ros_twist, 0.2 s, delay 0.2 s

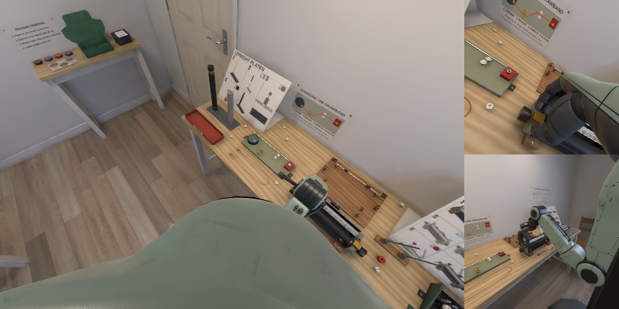R 407 -236 88, -1 7 -100, 72 -69 -5, 28, tips 19 33 148, 31 80 150, 8 79 150, -13 51 67. Base. Camera 99 10 801, 54 8 -84, 15 -99 0

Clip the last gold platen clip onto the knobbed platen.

twist: {linear: {x: 0.000, y: -0.005, z: 0.048}, angular: {x: 0.00, y: 0.00, z: 0.00}}
gripper: {position: 0.025}
thumb: {thumb_x: 0.000, thumb_y: 0.012, thumb_z: 0.000}
index: {index_x: 0.000, index_y: -0.012, index_z: 0.000}
middle: {middle_x: 0.000, middle_y: -0.018, middle_z: -0.001}
ring: {ring_x: 0.000, ring_y: -0.015, ring_z: 0.065}
cmd_vel: {linear: {x: 0.000, y: 0.000}, angular: {z: 0.00}}
